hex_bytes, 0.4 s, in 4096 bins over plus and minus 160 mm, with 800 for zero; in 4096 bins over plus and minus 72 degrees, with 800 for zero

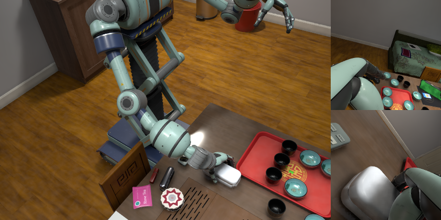R 146 1067 682, 24 95 -18, 60 0 80, 77, tips 15 3 125, 21 95 126, 4 96 125, -13 96 122. L 357 599 1010, -28 67 -68, -94 -5 34, 96, tips 15 12 123, 21 -106 124, 4 -106 125, -13 -107 122. Camera 1090, -5 71 71, 100 8 0

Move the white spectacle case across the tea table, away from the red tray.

8008008008008008007F68018558027FF76C80880179F8008007957FF800800800800800800000800800800800800800800800800800800800
